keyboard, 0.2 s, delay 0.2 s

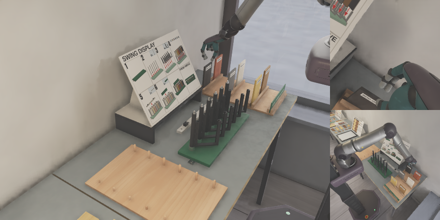R 234 597 1471, -4 100 2, -83 -5 55, 21, tips 15 29 125, 24 65 125, 6 65 125, -10 40 66, -22 39 59. Base. Camera 773, 1 53 85, 100 -1 0

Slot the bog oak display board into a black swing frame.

> f17 w1 x1
